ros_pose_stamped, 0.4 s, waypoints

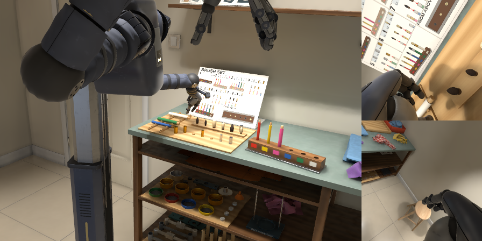R 315 -469 582, 0 0 -100, 100 0 0, 96, tips 15 -12 123, 21 106 124, 4 106 125, -13 107 122, -28 104 102. L 195 693 82, -36 15 -92, -49 -87 5, 20, tips 15 -23 125, 15 -71 126, 6 -44 74, -10 -40 65, -21 -39 60. Base. Camera 282 -1073 643, -7 94 -33, 100 9 3
right_pose: {position: {x: 0.3152, y: -0.4694, z: 0.5818}, orientation: {x: -0.708, y: -0.707, z: -0.001, w: 0.001}}
right_gripper: {position: 0.0960}
right_thumb: {thumb_x: 0.0149, thumb_y: -0.0120, thumb_z: 0.1231}
right_index: {index_x: 0.0211, index_y: 0.1056, index_z: 0.1242}
right_middle: {middle_x: 0.0039, middle_y: 0.1063, middle_z: 0.1253}
right_ring: {ring_x: -0.0126, ring_y: 0.1067, ring_z: 0.1216}
right_little: {little_x: -0.0282, little_y: 0.1043, little_z: 0.1022}
left_pose: {position: {x: 0.1953, y: 0.6930, z: 0.0824}, orientation: {x: -0.948, y: 0.251, z: 0.195, w: 0.027}}
left_gripper: {position: 0.0197}
left_thumb: {thumb_x: 0.0147, thumb_y: -0.0227, thumb_z: 0.1248}
left_index: {index_x: 0.0155, index_y: -0.0709, index_z: 0.1258}
left_middle: {middle_x: 0.0058, middle_y: -0.0439, middle_z: 0.0742}
left_ring: {ring_x: -0.0095, ring_y: -0.0400, ring_z: 0.0655}
left_little: {little_x: -0.0214, little_y: -0.0388, little_z: 0.0597}
base: {forward: 0.0000, left: 0.0000, turn_left: 0.000}

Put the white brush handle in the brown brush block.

right_pose: {position: {x: 0.3155, y: -0.4691, z: 0.5818}, orientation: {x: -0.708, y: -0.707, z: -0.001, w: 0.001}}
left_pose: {position: {x: 0.1761, y: 0.7358, z: 0.0641}, orientation: {x: -0.941, y: 0.220, z: 0.252, w: 0.058}}
left_gripper: {position: 0.0194}
left_thumb: {thumb_x: 0.0148, thumb_y: -0.0226, thumb_z: 0.1248}
left_index: {index_x: 0.0153, index_y: -0.0711, index_z: 0.1258}
left_middle: {middle_x: 0.0057, middle_y: -0.0438, middle_z: 0.0742}
left_ring: {ring_x: -0.0095, ring_y: -0.0400, ring_z: 0.0647}
left_little: {little_x: -0.0212, little_y: -0.0389, little_z: 0.0592}
